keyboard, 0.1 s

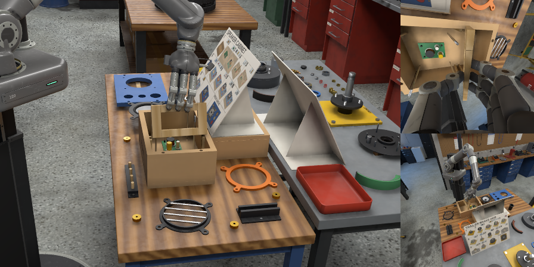R -41 668 1455, -10 91 -40, 20 -37 -91, 6, tips 0 -17 175, 30 12 178, 0 12 178, -30 12 178. Base. Camera 1694, 2 47 88, 100 -5 0

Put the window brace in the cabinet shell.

> a1 f1 s1 x6
